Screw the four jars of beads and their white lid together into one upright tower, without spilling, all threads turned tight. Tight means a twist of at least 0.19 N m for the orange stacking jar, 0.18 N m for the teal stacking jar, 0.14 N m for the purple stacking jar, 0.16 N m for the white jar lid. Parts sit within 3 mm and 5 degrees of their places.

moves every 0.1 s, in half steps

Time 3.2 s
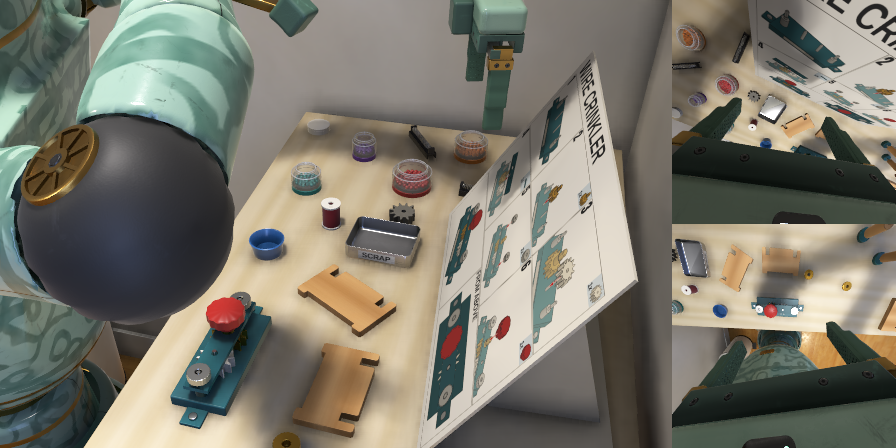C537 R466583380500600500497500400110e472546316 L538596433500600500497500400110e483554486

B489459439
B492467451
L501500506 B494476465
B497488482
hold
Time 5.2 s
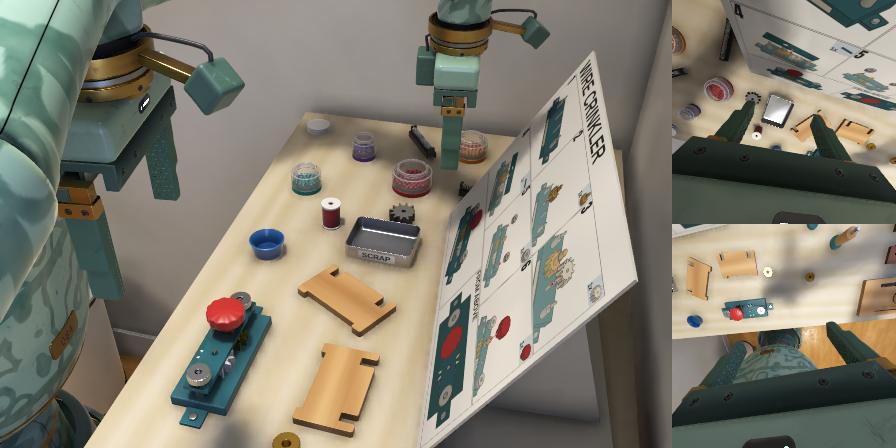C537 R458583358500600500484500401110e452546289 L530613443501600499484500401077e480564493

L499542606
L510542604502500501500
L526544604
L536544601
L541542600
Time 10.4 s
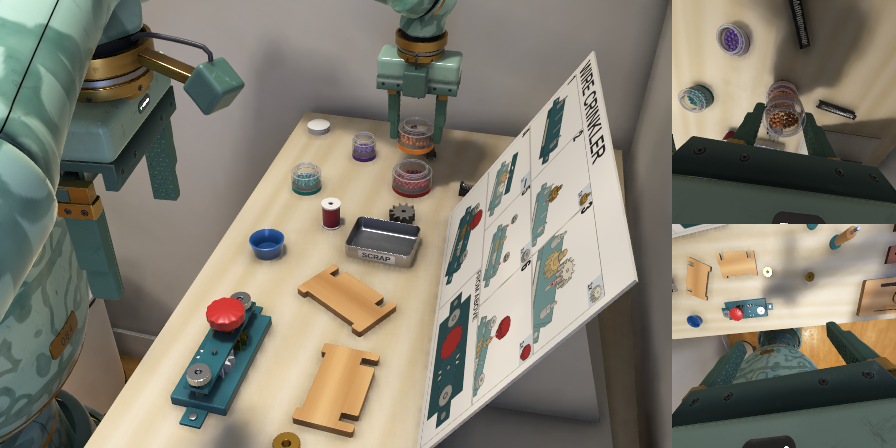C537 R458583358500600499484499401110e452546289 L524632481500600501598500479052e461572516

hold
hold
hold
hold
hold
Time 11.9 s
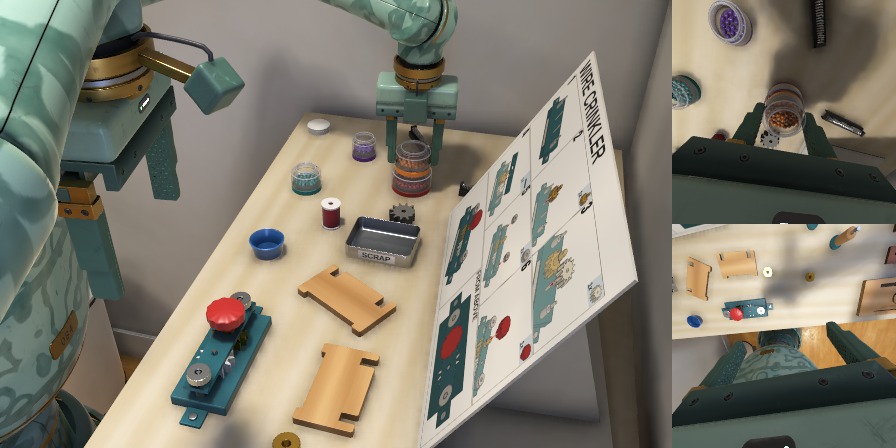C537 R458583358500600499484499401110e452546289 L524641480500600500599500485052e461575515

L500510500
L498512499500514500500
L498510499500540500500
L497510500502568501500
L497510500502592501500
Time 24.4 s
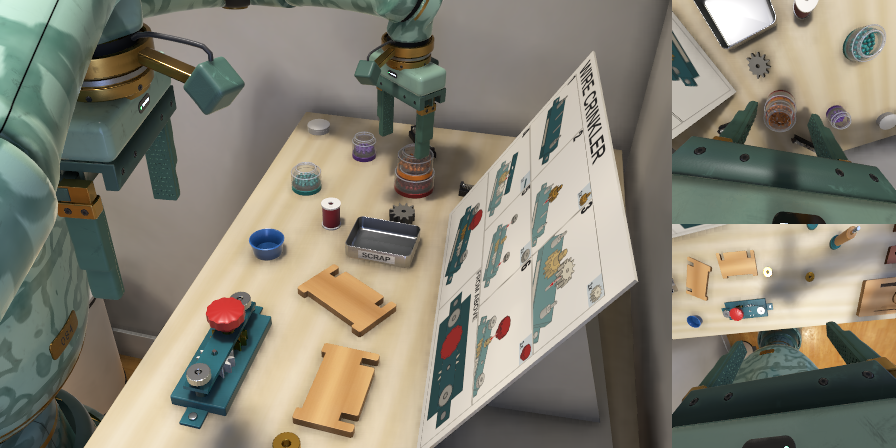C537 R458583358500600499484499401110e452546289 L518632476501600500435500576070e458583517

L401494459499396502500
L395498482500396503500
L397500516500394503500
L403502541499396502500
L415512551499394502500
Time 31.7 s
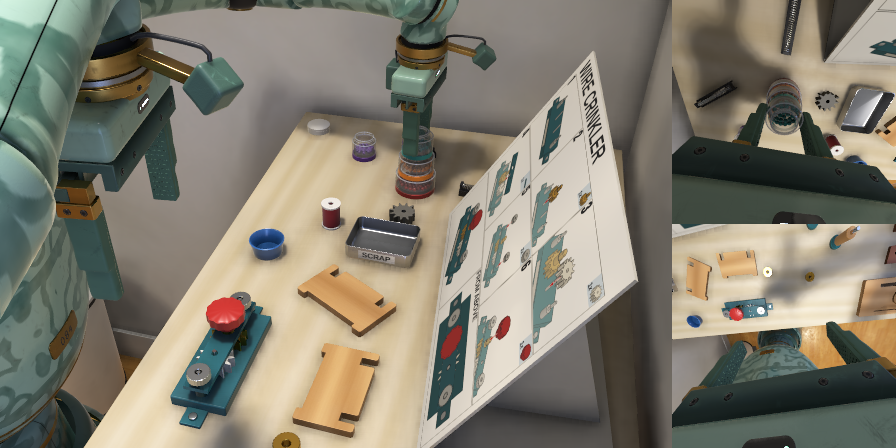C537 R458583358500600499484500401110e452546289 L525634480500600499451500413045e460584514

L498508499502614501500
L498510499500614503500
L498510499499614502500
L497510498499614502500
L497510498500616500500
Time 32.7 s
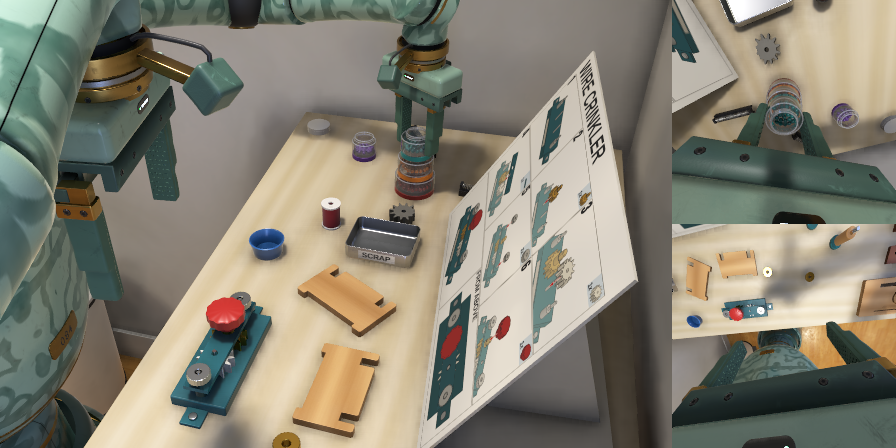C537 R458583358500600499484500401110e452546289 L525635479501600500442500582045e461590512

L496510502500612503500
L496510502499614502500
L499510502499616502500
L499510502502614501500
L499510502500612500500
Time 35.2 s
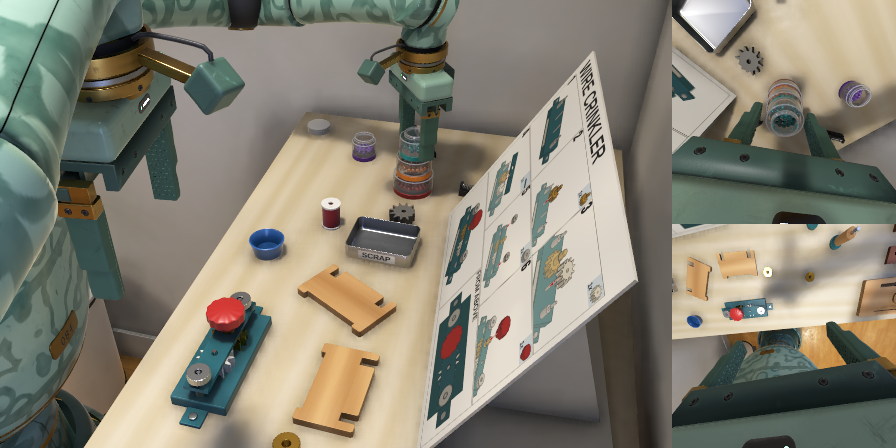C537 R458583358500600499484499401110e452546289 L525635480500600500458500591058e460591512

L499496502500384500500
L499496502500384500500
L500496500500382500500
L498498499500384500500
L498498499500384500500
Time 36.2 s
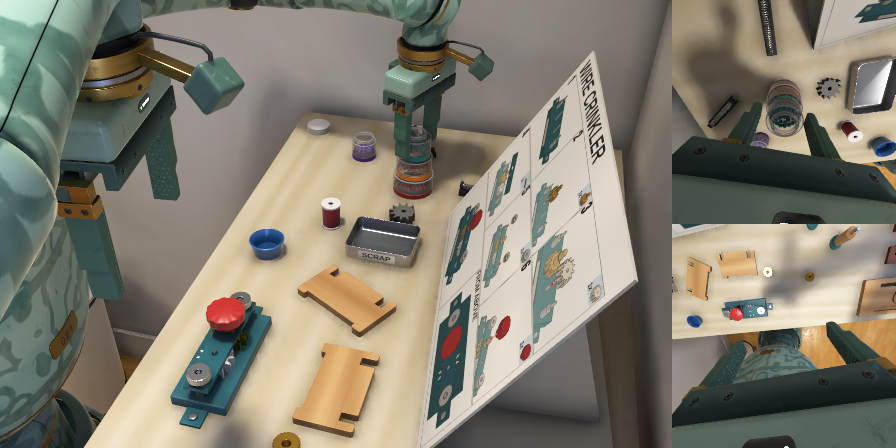C537 R458583358500600499484499401110e452546289 L525635480499600500435500424058e461583514

L498498499501386498500
L500498500500386500500
L500500500500384500500
L499500502500384500500
L497498500501384498500
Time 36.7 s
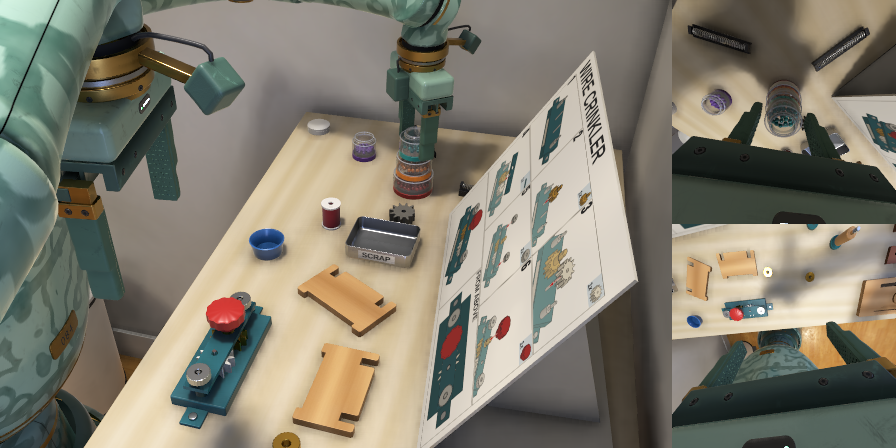C537 R458583358500600499484499401110e452546289 L525635480499600500542500409058e461581515

L499498502501384498500
L498500499500404500460
L500498500500448500460
L500498500500484500460
L500502500500500500490
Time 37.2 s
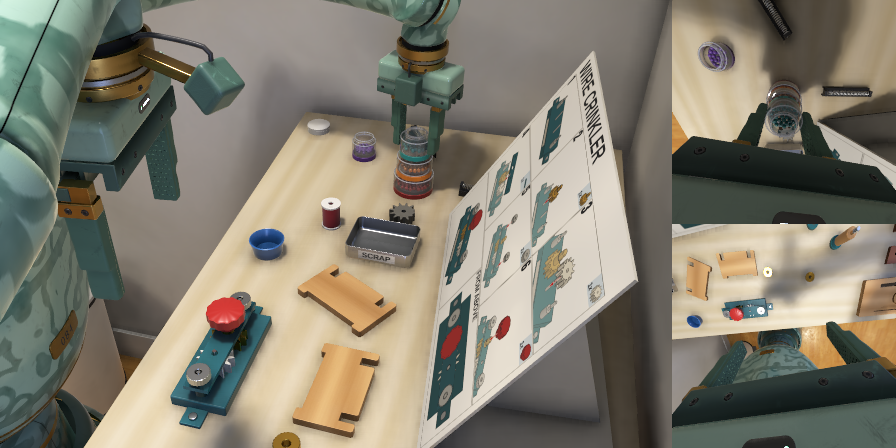C537 R458583358500600499484499401110e452546289 L525635480500600500583500445045e461579515

L498506499500502500490
L498512499500500500490
L498516499
L498520499
L498522499
L498524499
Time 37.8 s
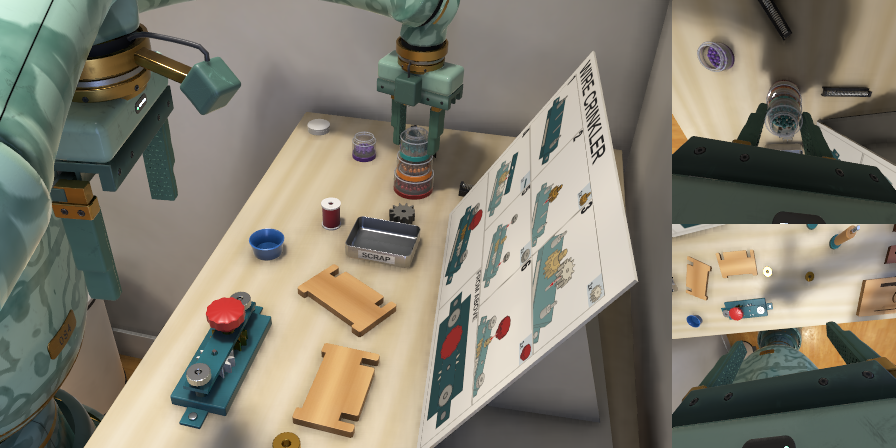C537 R457583358500600499484500401110e452546289 L525635480500600500583500445045e461579515

L498524499500514500500
L498524499500540500500
L498524499499568502500
L498524499499594502500
L498524499499610502500
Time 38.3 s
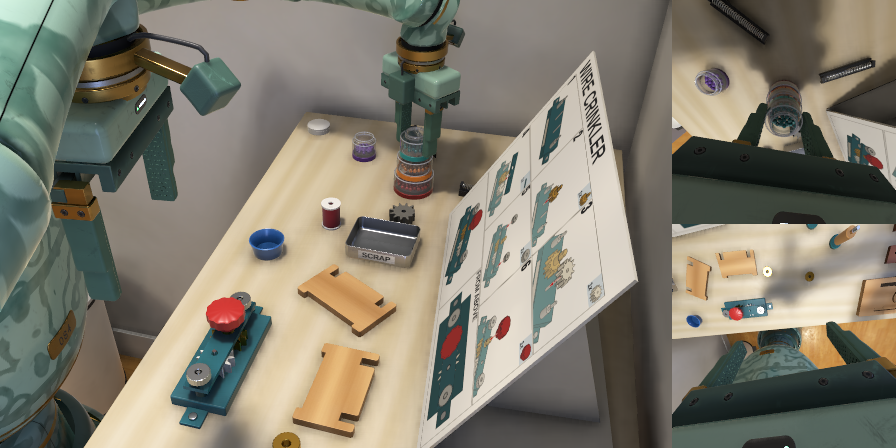C537 R457583358500600500484500401110e452546289 L525635480500600500553500415045e461580515

L498524499499616502500
L497524500499618502500
L497524500499618502500
L497524500500618503500
L497524500500618503500
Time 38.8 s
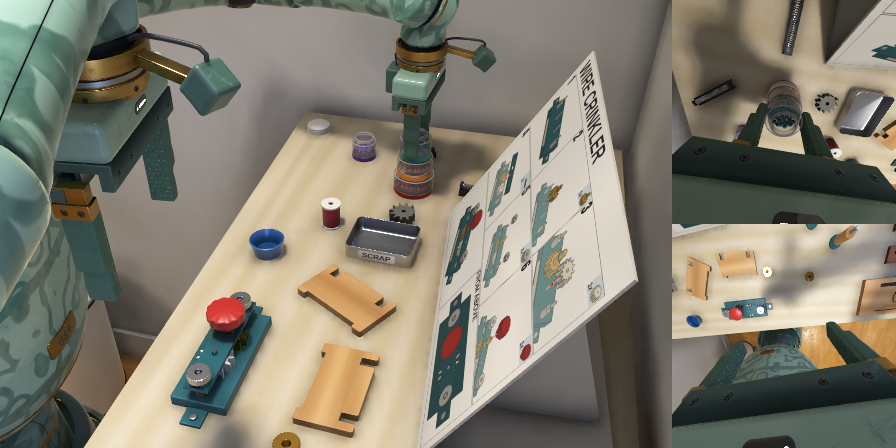C537 R457583358500600500484500401110e452546289 L525635480501600500454500411045e461583514

L497524500500618503500
L499524502500618503500
L499524502500618503500
L499524502500620503500
L499524502500618503500
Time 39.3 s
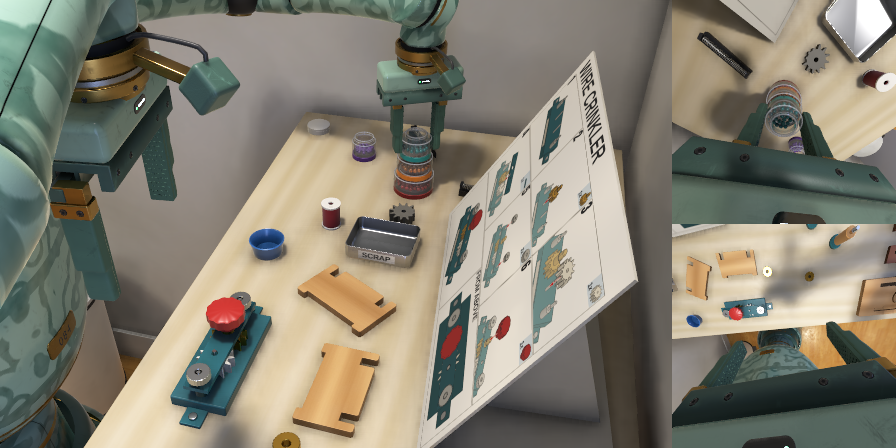C537 R457583358500600500484500401110e452546289 L525635479501600500400501495045e461586514

L499524502500618503500
L500524503500616503500
L500524503502618501500
L500526503502612501500
L500526503502598501500
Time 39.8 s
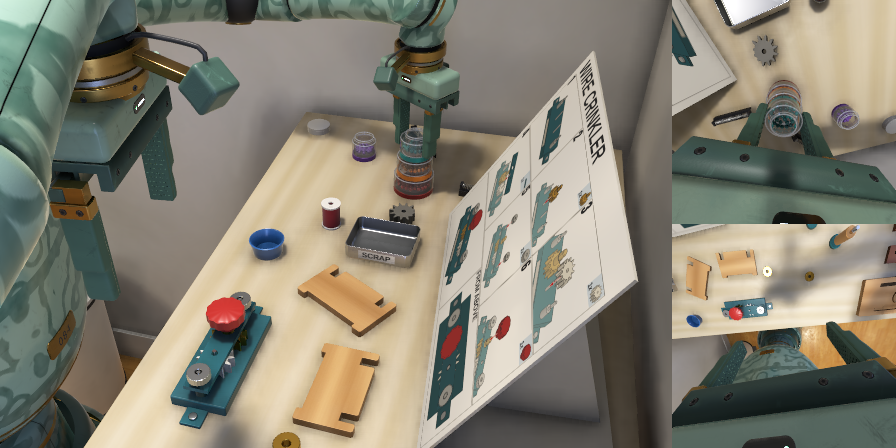C537 R457583358500600500484500401110e452546289 L524635480501600499436501577045e460589513

L502524501502582501500
L502524501502568501500
L502524501502562501500
L502524501502558501500
L502526501502556501500
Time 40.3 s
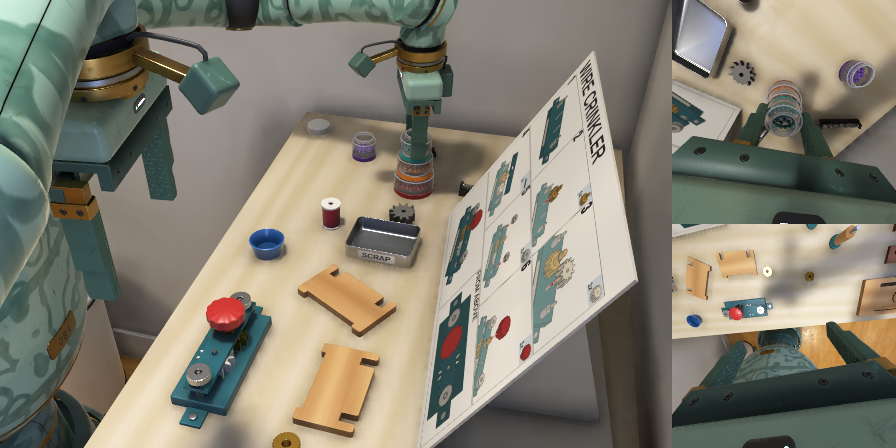C537 R457583358500600500484500401110e452546289 L524635480500600499501501600045e460591512

L500524500502556501500
L499524502502550501500
L499526502502536501500
L499524502502524501500
L499524502502522501500
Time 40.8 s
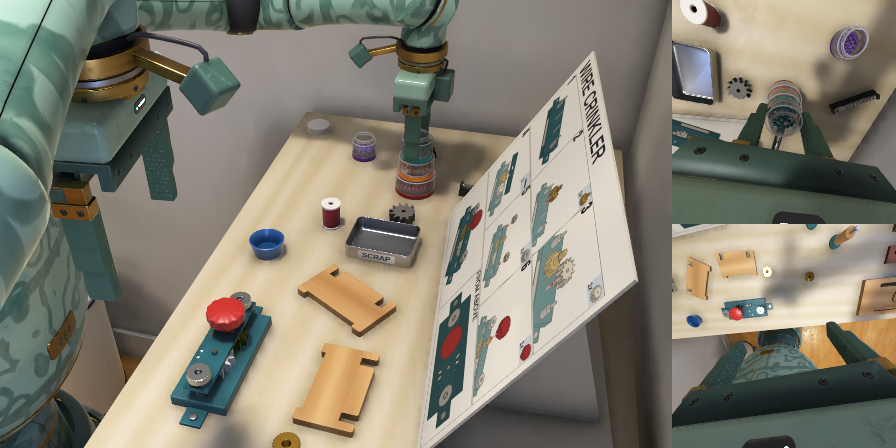C537 R457583358500600500484500401110e452546289 L525635479500600499535501594045e460592512

L503502502500496500500
hold
hold
L497502500500500500500
hold
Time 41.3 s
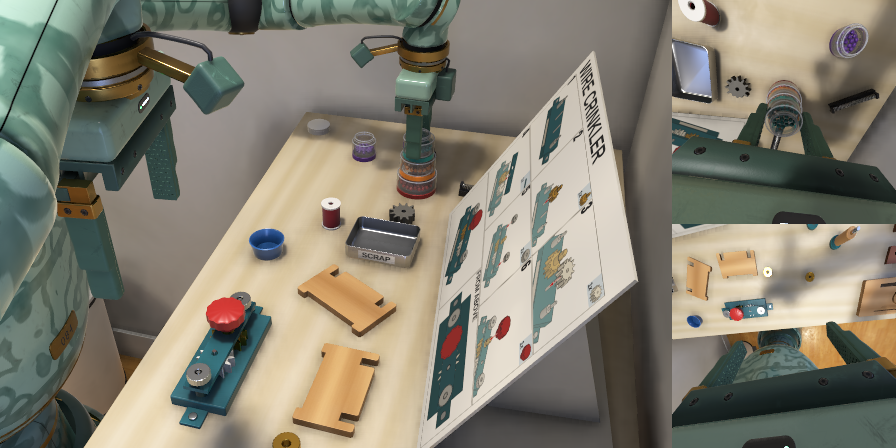C537 R458583358500600499484499401110e452546289 L525635480501600499533501594045e460592512

hold
hold
L498502499500500500515
hold
hold
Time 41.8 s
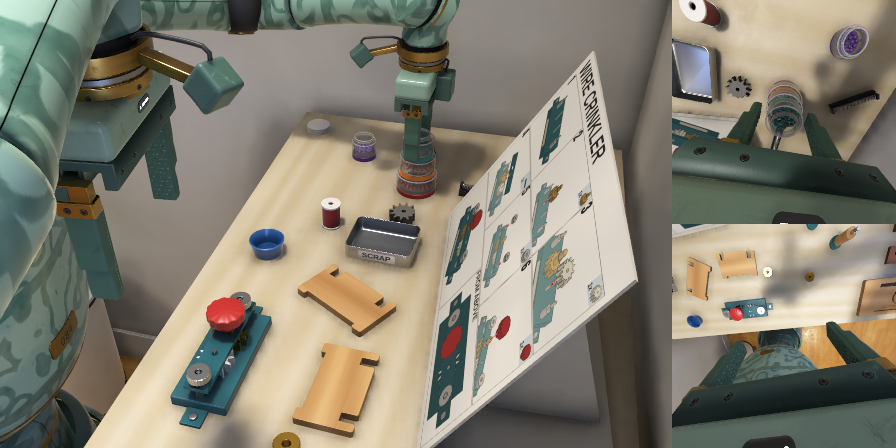C537 R458583358500600499484499401110e452546289 L525636480501600499533501594060e460592512

hold
hold
hold
hold
L499482502502470501500
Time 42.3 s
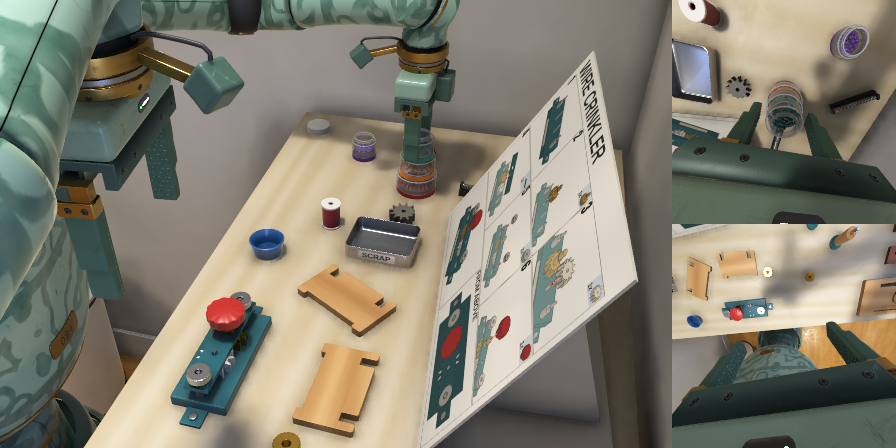C537 R458583358500600499484499401110e452546289 L525636480500600499533501594060e460592512

L499464504503438502500
L501448516503410500500
L503446532501396498503
L505460562500388500500
L504480584500384500500
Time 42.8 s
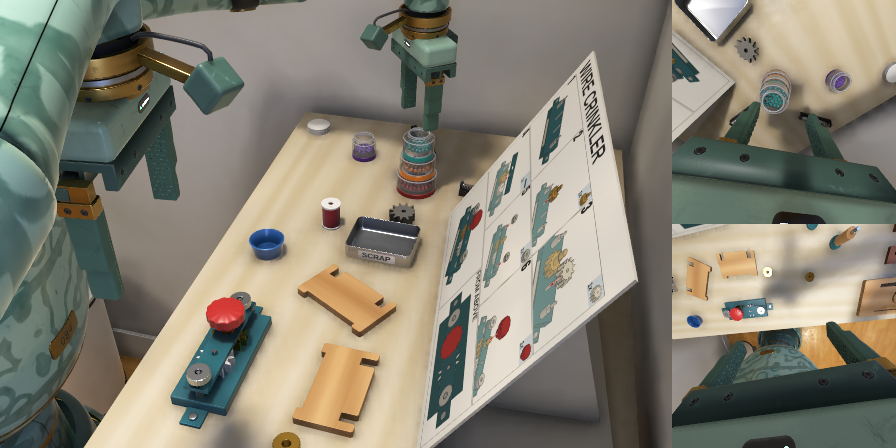C537 R458583358500600499484499401110e452546289 L526625487500600500457500590063e460583515

L482500585500384500500
L457514575501384498500
L431524553501384498500
L418530530500384500500
L425538512500384500500
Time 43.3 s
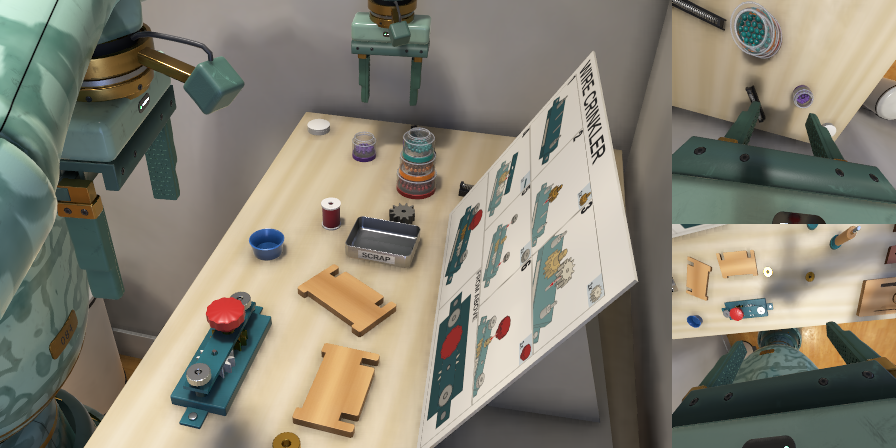C537 R458583358500600499484499401110e452546289 L514629503501600500400501507063e445577525

L442544506500388500500
L468542503499402502500
L489536501499422502500
L498522499500454500500
hold
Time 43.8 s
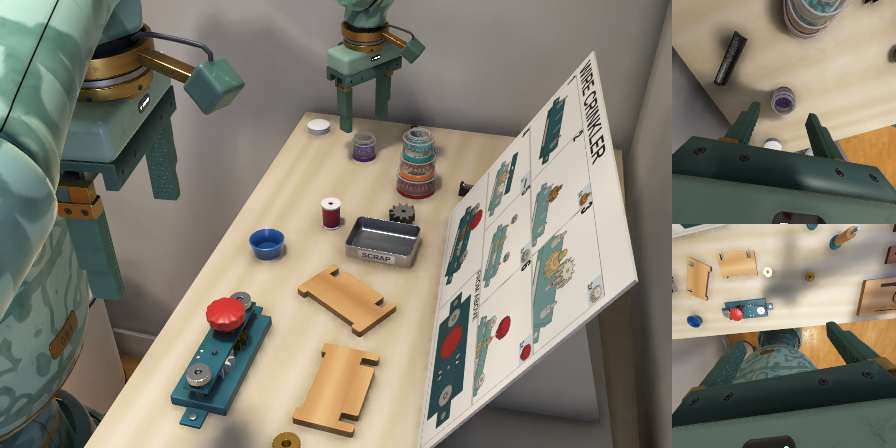C537 R458583358500600499484499401110e452546289 L507638504500600500423500436063e438576528

L497500500500498500500
L499498502
L500502500
L498520499
L496540499
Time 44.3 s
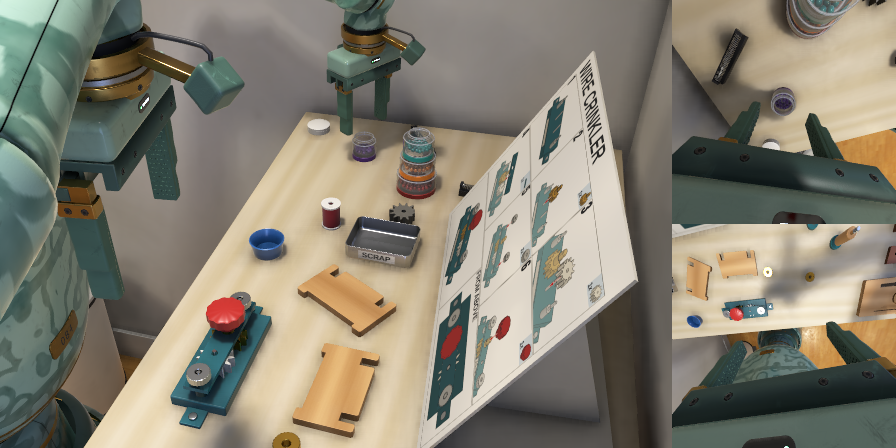C537 R458583358500600499484499401110e452546289 L506640504500600500424500435063e438576528

L496546499
L498544499500500500492
L500532500
L497522500
L499510502500500500500
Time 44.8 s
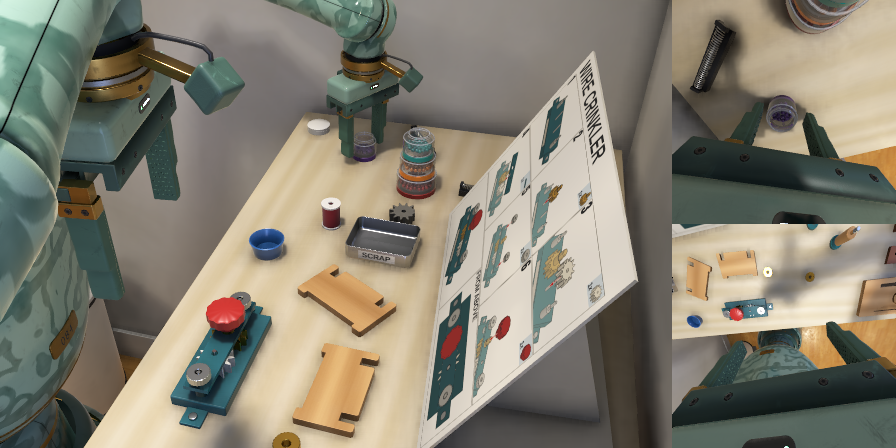C537 R458583358500600499484499401110e452546289 L506649504500600500424500435055e439579527

hold
hold
hold
L498500499
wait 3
L500498500500500500460
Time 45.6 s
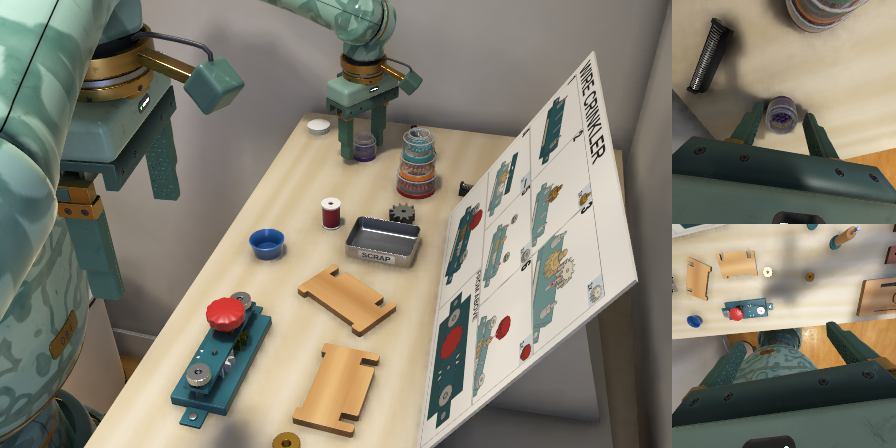C537 R458583358500600499484499401110e452546289 L506651504499600500424500435055e439579527

L500498500500500500460
L500498500500500500460
L498500499500500500490
L500490500500500500490
L500472500500500500490
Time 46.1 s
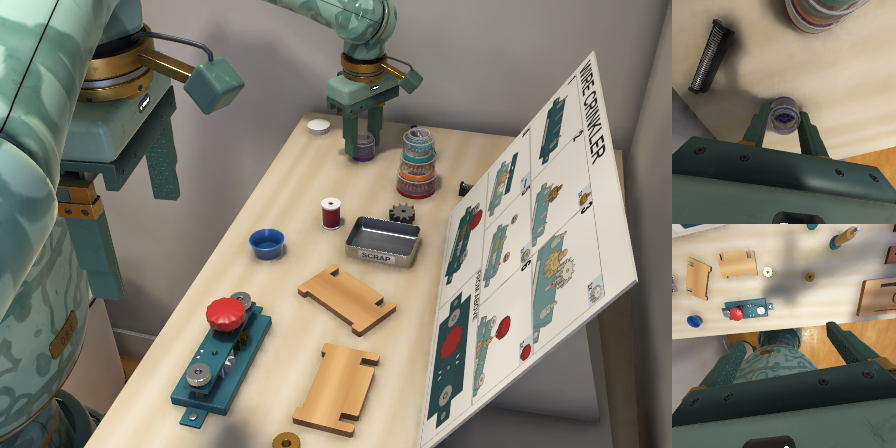C537 R458583358500600499484499401110e452546289 L506649504499600500424500435038e439579527

L500448500500484497500
L503426500501456498500
L517414498500428500500
L539410495499406502500
L563416491500394500500
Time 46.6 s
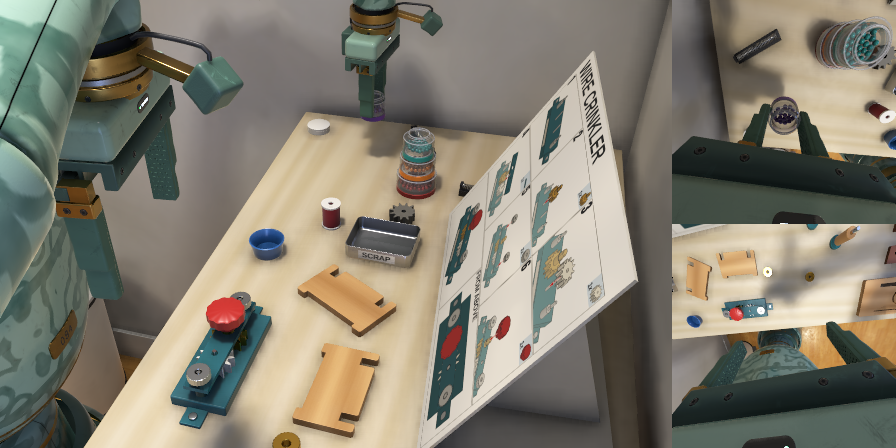C537 R458583358500600499484499401110e452546289 L511629503500600499471499404038e441576527

L581424487502388501500e581500461
L577438466502388501500
L560452435501388498500
L536470417502386497500
L511486417501388498500
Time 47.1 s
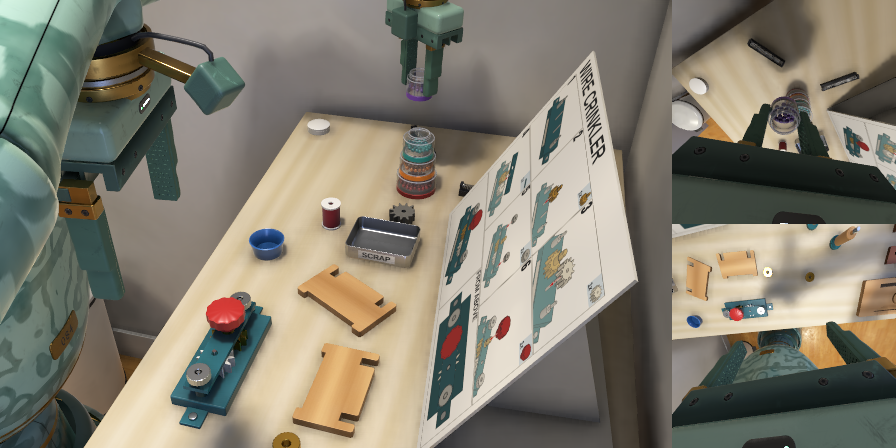C537 R458583358500600499484499401110e452546289 L526617490500600500565500424038e459574517

L497494429500396500500
L493498447498412499500
L494498468498438499500
L498500486500470500500
L500500497500492500500
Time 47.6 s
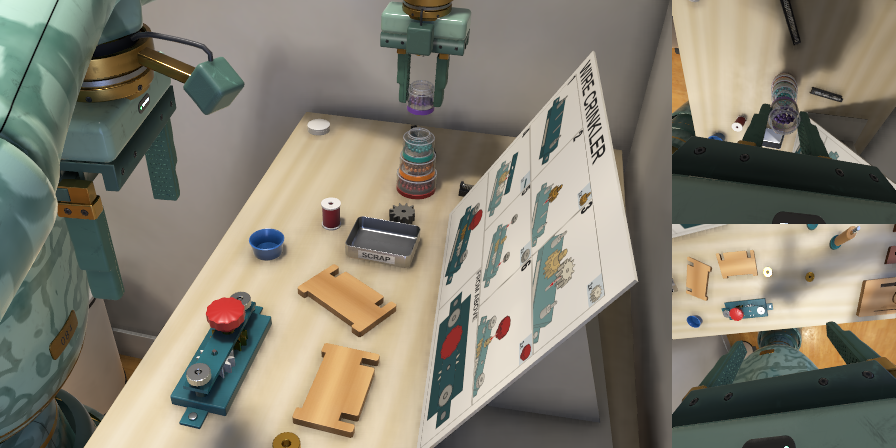C537 R458583358500600499484499401110e452546289 L525617480500600500595500469038e462572514

hold
hold
hold
hold
L498506499
L498522496
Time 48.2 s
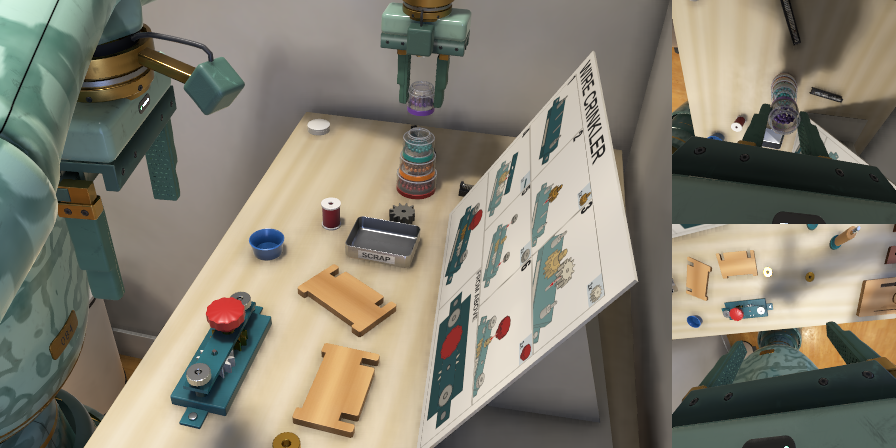C537 R458583358500600499484499401110e452546289 L525617480500600500595500470038e462572514

L498532496
L500534497
L500530500
L500522500
L497514500
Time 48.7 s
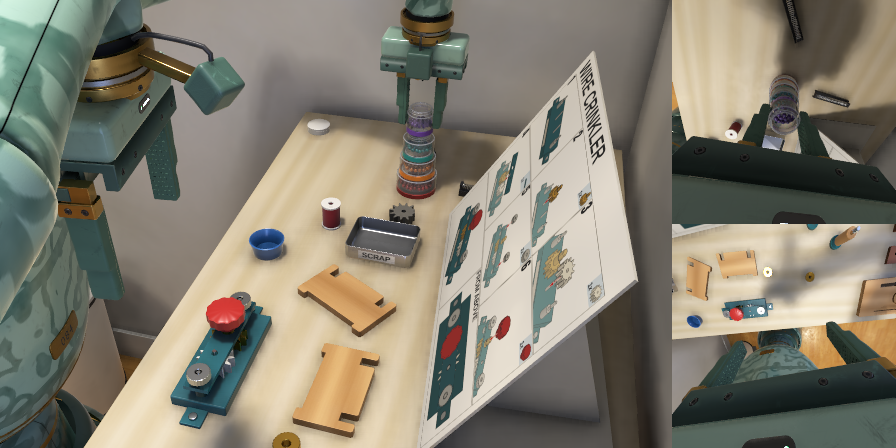C537 R458583358500600499484499401110e452546289 L526625479500600500595500470038e462575514

L497510500
L497510500
L500510500
L500512500500514500500
L500512500502540501500
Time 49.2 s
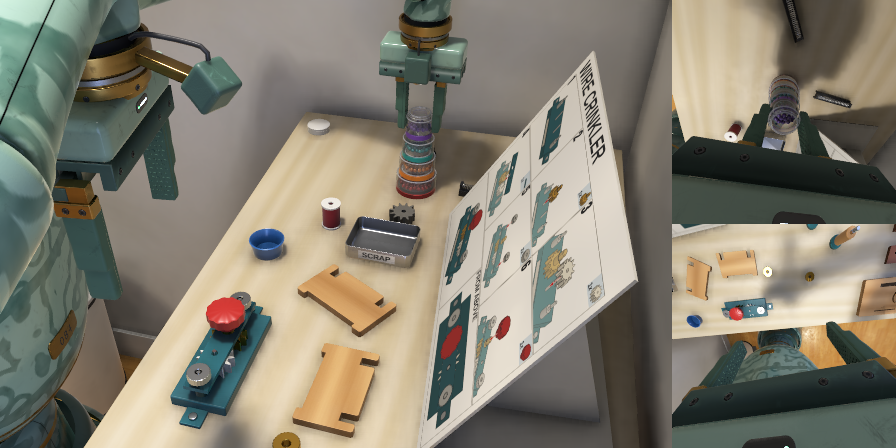C537 R457583358500600499484500401110e452546289 L525627479500600499594499467038e462576515

L500510500502568501500
L500510500502594501500
L500510500500608500500
L498510499500612500500
L498510499500614500500
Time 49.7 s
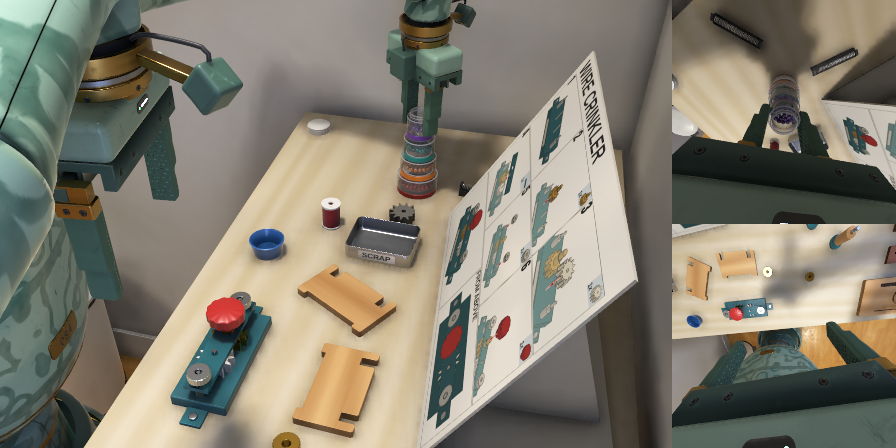C537 R458583358500600499484499401110e452546289 L525627480500600500542499409038e462578514

L498510499500614500500
L498508499502616501500
L498508499502614501500
L498510499499614502500
L498510499499614502500
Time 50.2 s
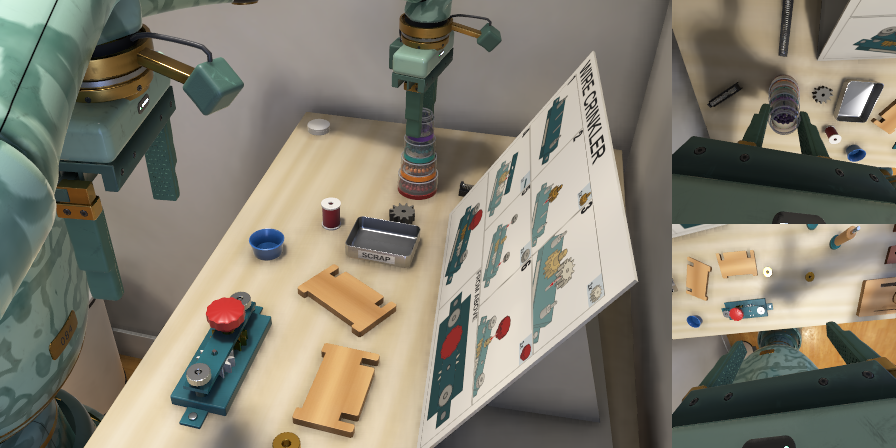C537 R458583358500600499484500401110e452546289 L526627480500600500445500416038e462582514

L498508499500614500500
L498508499500614500500
L498510499499614502500
L497510500500614503500
L497510500500614500500
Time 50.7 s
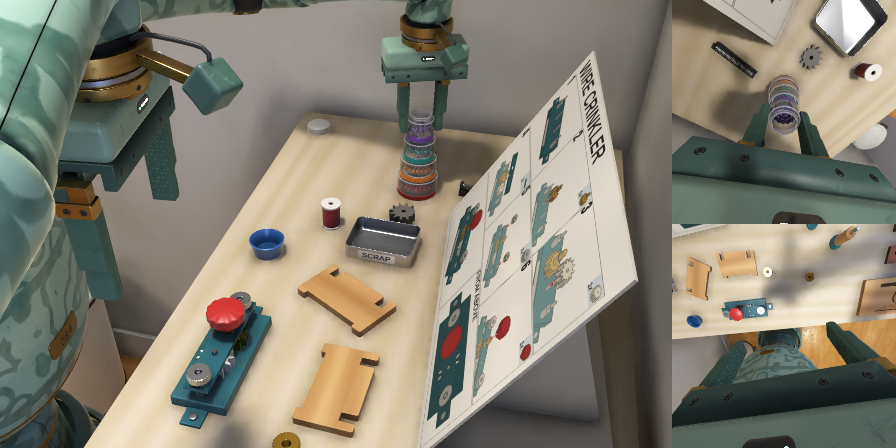C537 R458583358500600499484500401110e452546289 L526627479500600500400500491038e462585513

L497508500500614500500
L497510500500614503500
L499510502500614503500
L499510502500612503500
L499510502499616502500
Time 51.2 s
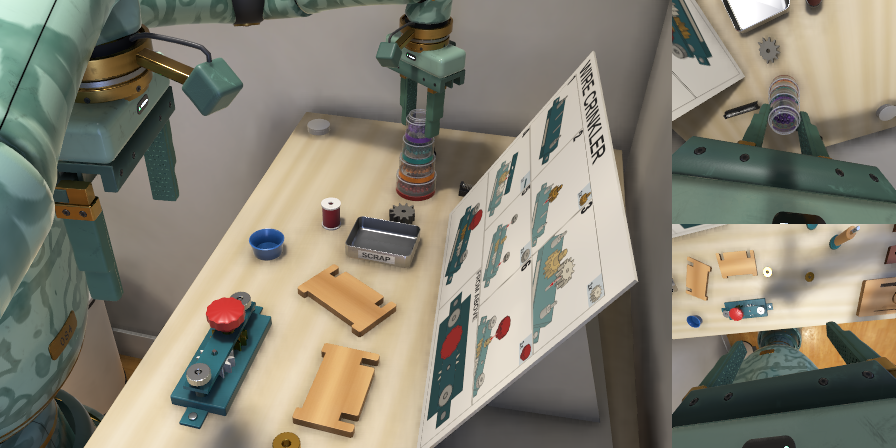C537 R458583358500600500484500401110e452546289 L525627479500600500447500585038e462589511

L499510502499616502500
L499510502502612501500
L499510502502612501500
L499510502502614501500
L499510502500608503500
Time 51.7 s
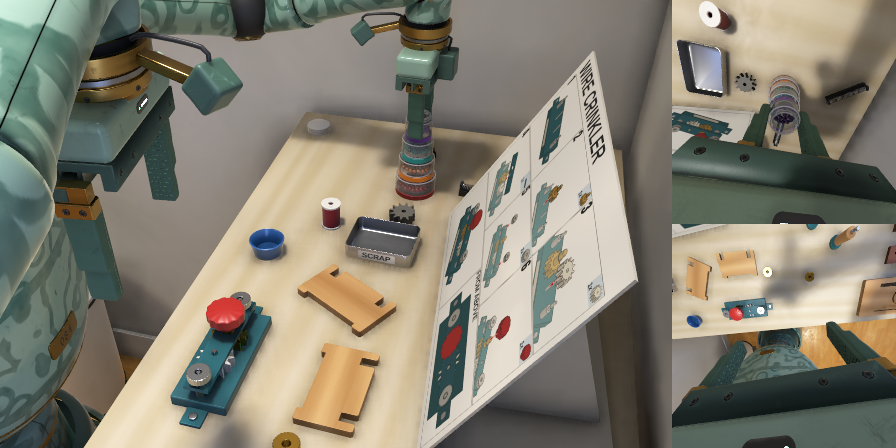C537 R458583358500600499484500401110e452546289 L525627479501600499535500594038e462594509

L499510502502598501500
L500510503502570501500
L500510503502536501500
hold
hold
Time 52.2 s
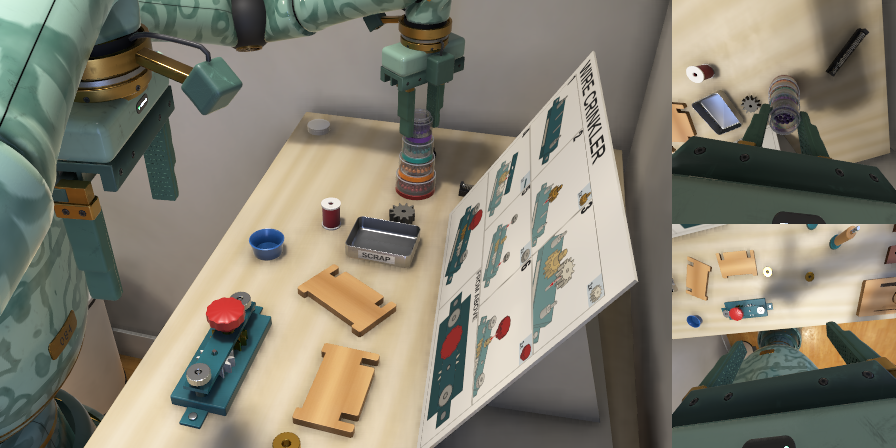C537 R457583358500600499484500401110e452546289 L525627479501600499582500557038e463597508

hold
hold
L500510503502500501513
hold
hold
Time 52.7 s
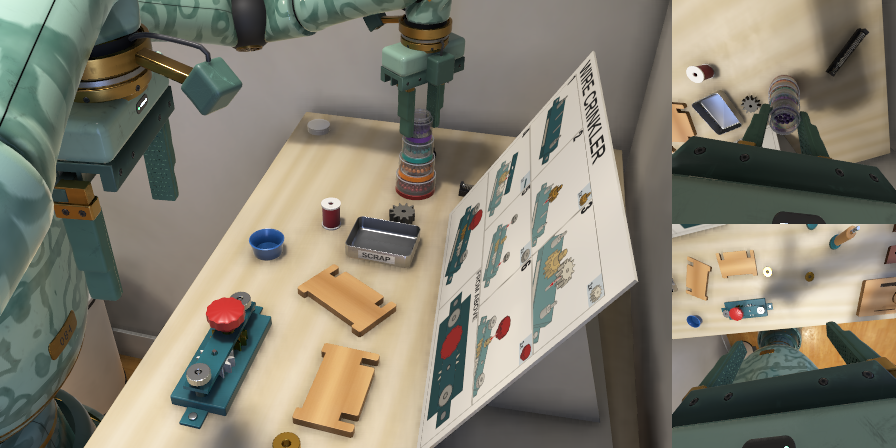C537 R457583358500600499484500401110e452546289 L525627479501600499582500557038e463597508

hold
hold
hold
L498496499500498500500
L498496499500464500500
